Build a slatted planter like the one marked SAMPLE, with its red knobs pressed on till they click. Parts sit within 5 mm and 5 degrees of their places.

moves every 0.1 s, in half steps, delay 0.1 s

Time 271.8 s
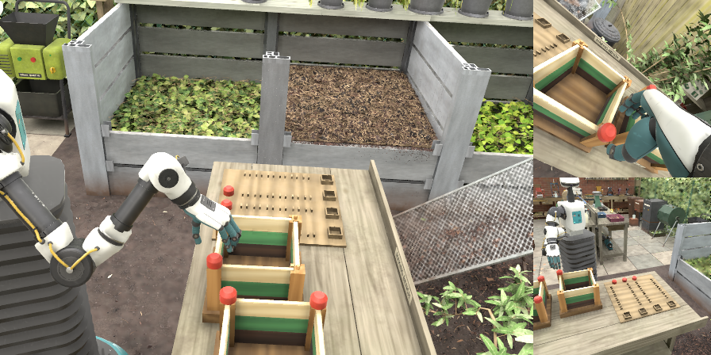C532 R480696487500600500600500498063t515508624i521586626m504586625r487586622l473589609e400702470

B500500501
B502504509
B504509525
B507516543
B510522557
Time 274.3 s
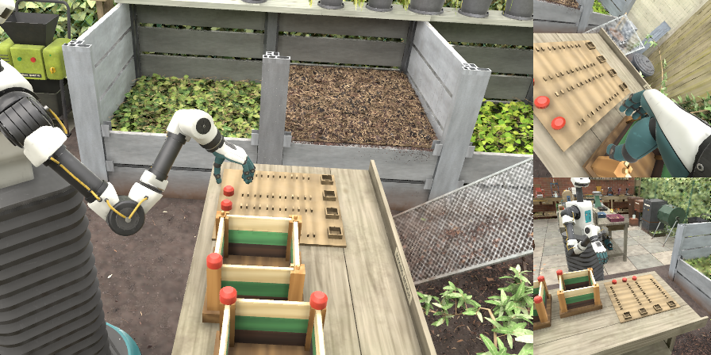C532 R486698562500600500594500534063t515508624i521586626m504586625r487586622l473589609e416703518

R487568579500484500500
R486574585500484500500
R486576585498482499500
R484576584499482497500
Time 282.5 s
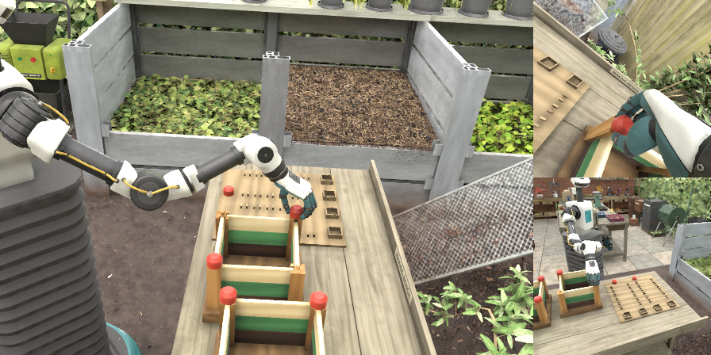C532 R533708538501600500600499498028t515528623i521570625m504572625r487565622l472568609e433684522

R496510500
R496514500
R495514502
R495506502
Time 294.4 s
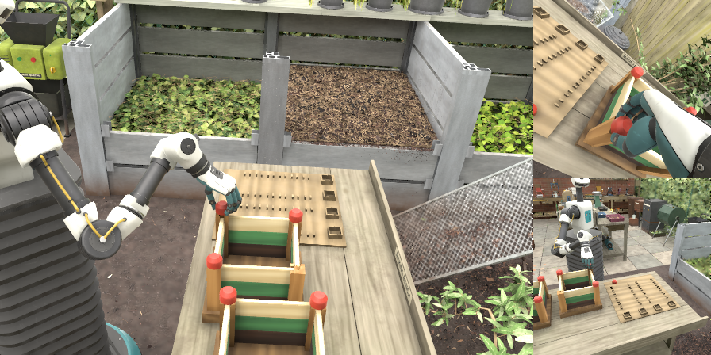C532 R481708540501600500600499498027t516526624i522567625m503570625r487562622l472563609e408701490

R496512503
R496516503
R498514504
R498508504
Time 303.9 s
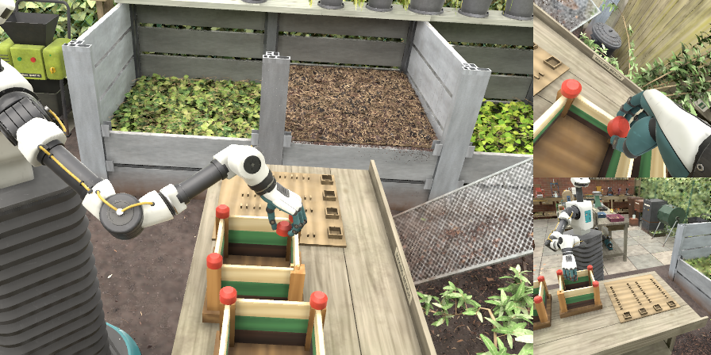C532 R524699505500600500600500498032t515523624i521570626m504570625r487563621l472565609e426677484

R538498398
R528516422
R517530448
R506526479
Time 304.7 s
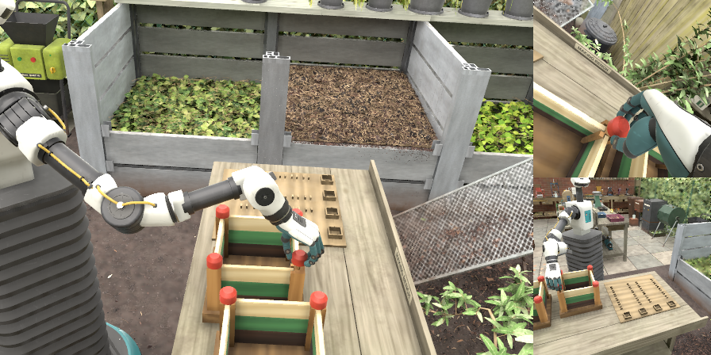C532 R533703485500600500600500498032t515523624i521570626m504570625r487563621l472565609e429671482

R496500500t503528491i499482495m500490496
R496510500t505538485i499477492m500487495
R495522502t505539484i499476492m501486495
R495532502t505541483i499474491m501485495r500498500l500498500
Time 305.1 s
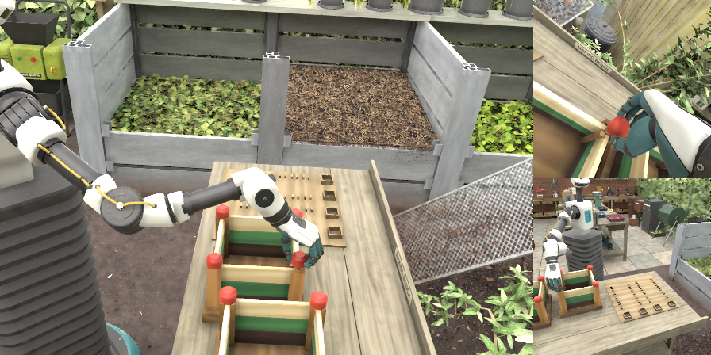C532 R532705485500600500600500498031t515523624i522570626m503570625r487563621l472565609e428672482

R495534502
R495536502
R495534502
R495536502
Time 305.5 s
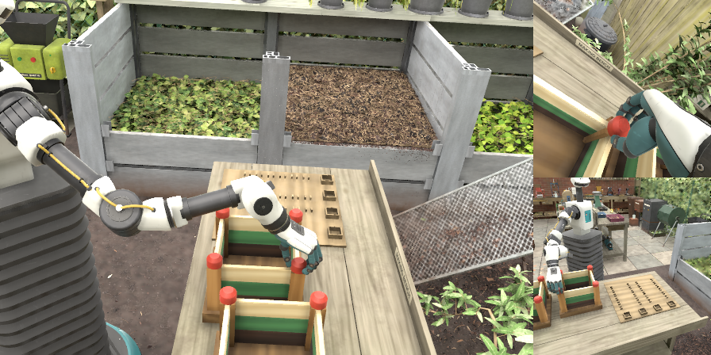C532 R532710485501600500600499498031t515524624i523570626m504570625r487561621l472563609e428674482

hold
hold
hold
hold
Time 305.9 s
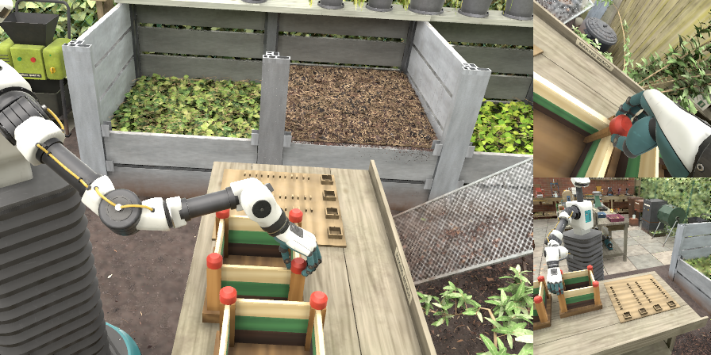C532 R532712485502600500600498498028t515526624i523568625m503570625r487561621l472563609e428675483

R496508500
R496494500
R497480501
R496470503
R495470504t504536485i497478493m501486496
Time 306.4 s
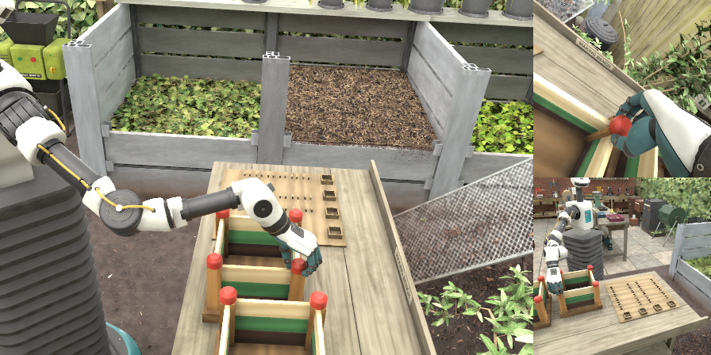C532 R532711485500600500600500498029t515525624i523568625m503570625r487561621l472563609e428674483

R492480503t503532488i497480494m501487496
Rt503528491i497482495m501489497
hold
R496494500t503532488i498480494m501487496
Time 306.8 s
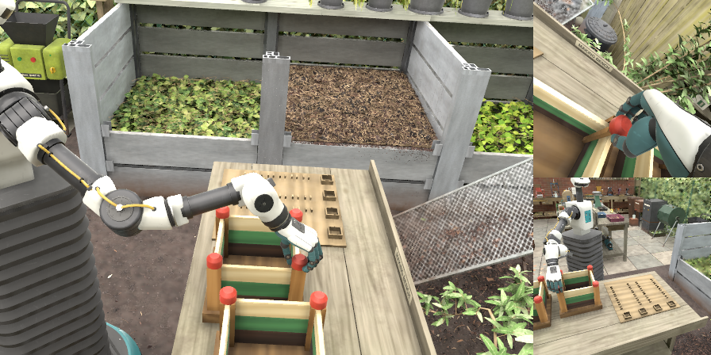C532 R532708485500600500600500498029t515525624i523569626m503570626r487561621l472563609e428673482

R496494500501500503500t504536486i498478493
Rt505539483i498476492m501485495
R495502502
R495510502
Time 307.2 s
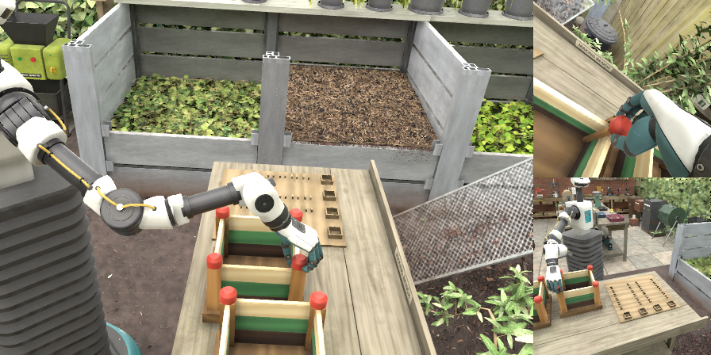C532 R533708485500600500600500498029t515526624i522569626m503570626r487561621l472563609e428673482

R495516502
R495514502
hold
R494500499
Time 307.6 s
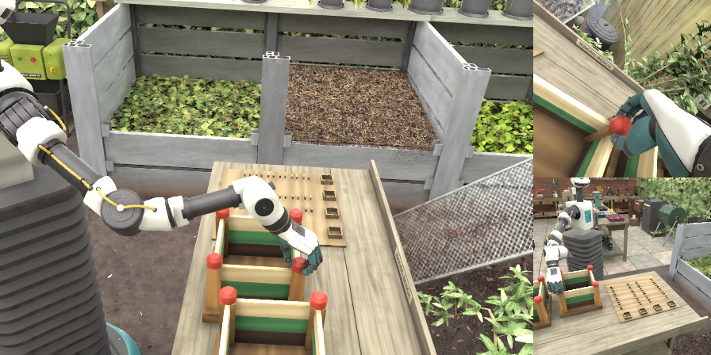C532 R533711485500600500600500498029t515526624i523569626m503570626r487561621l472563609e428674483

hold
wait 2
R495498502500500500500t502521494i498487497m501492498
Rt499500500i500499500m500499500
Rt500498500i500502500m500502500r500502500l500502500
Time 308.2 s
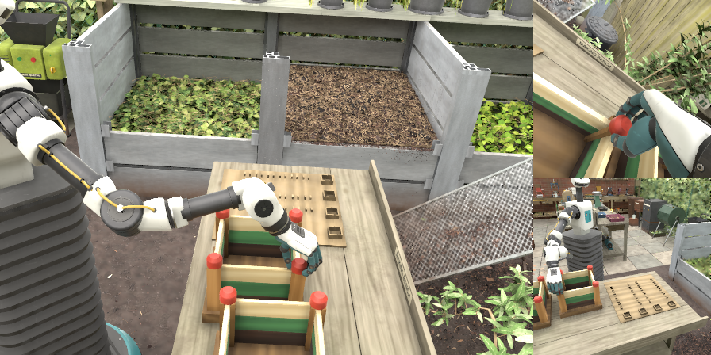C532 R532711485500600500600500498029t515526624i523569626m503570626r487561621l472563609e428674483

Rt500497500i500504500m500504500r500505500l500505500
Rt500490499i500510499m500510499r500514500l501513500
R497496501t500480499i499518499m500518499r500519501l500523500
Rt500486500i499512500m501511500l500518500
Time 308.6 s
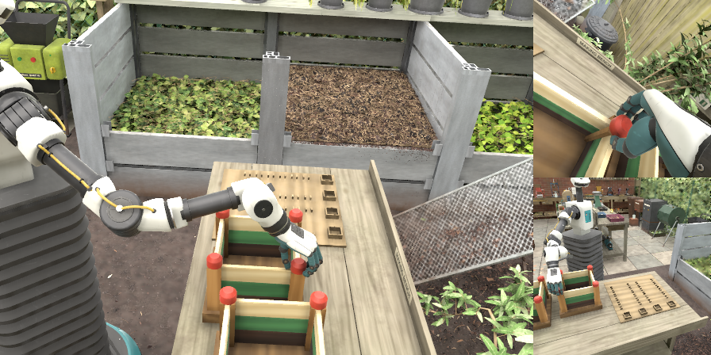C532 R532712485500600500600500498040t515520624i523574626m503575626r487567621l472569609e427674483

Rt500494500r500512500
Ri499500500l500503499
hold
R495478502
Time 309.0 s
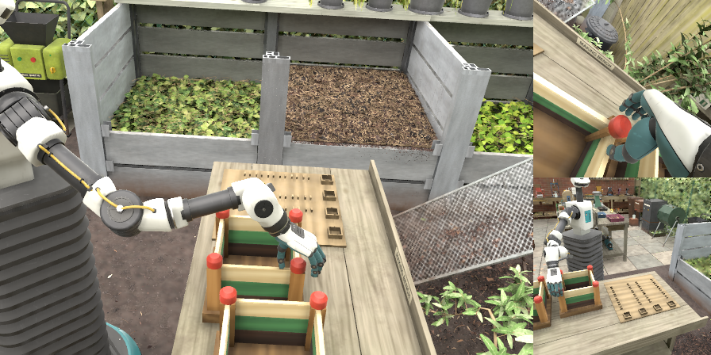C532 R532711485500600500600500498064t515507624i522586625m504586626r487585622l472587609e428674483

R495446502
R486418518
R471412544
R455418571
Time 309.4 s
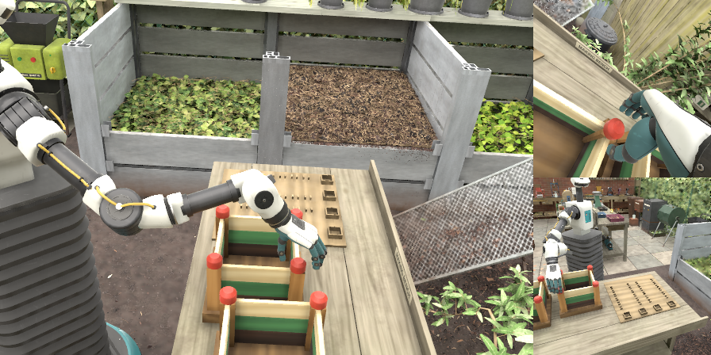C532 R532703486500600500600500498064t515507624i521586625m504586626r487586622l472588609e428671481

R444430588
R440440595
R439446597
R444448593
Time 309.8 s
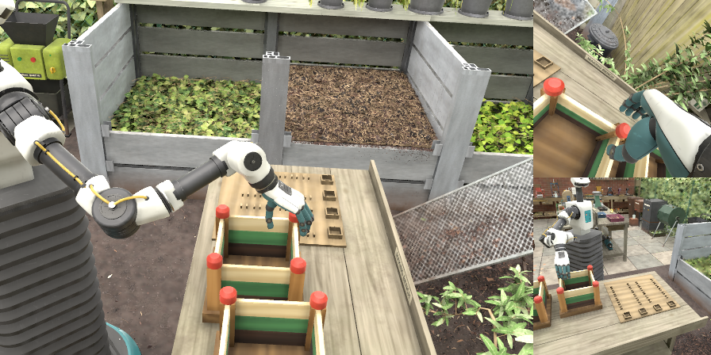C532 R522690501500600500600500498064t515507624i521586625m504586626r487586622l472589609e426669476

R453456579
R467468555
R483482529
hold
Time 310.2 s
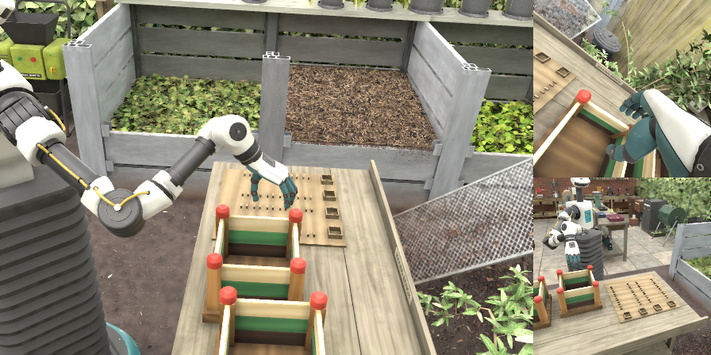C532 R513682516500600500600500498064t515507624i521586625m504586626r487586622l472589609e427673481

hold
hold
hold
hold
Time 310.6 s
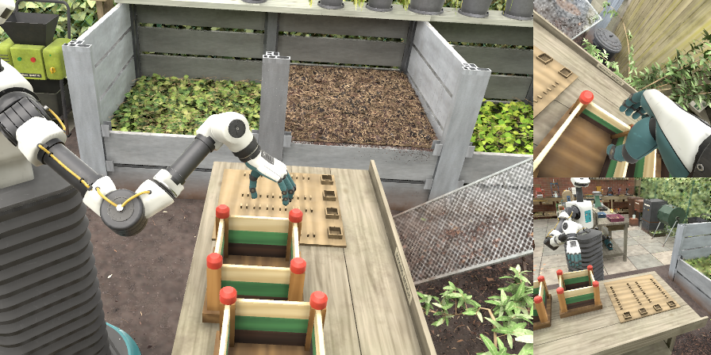C532 R513681517500600500600500498064t515507624i521586625m504586626r487586622l472589609e428674483

hold
hold
hold
hold
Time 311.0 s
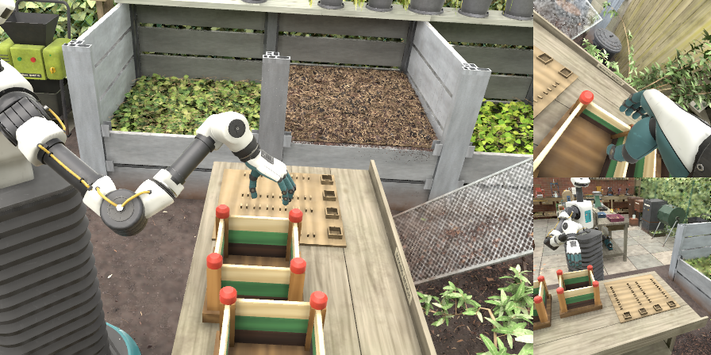C532 R513681517500600500600500498064t515507624i521586625m504586626r487586622l472589609e428674483

hold
hold
hold
hold
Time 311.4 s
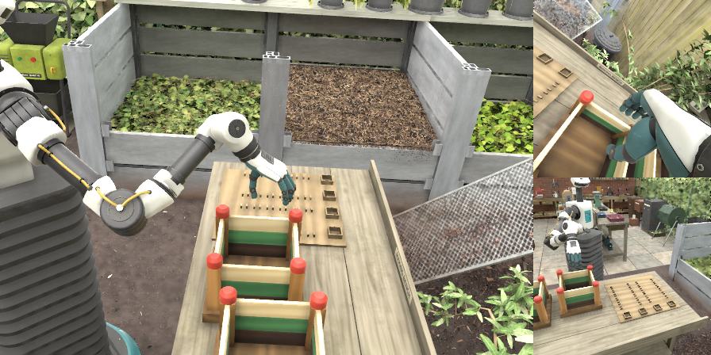C532 R513681517500600500600500498064t515507624i521586625m504586626r487586622l472589609e428674483

done
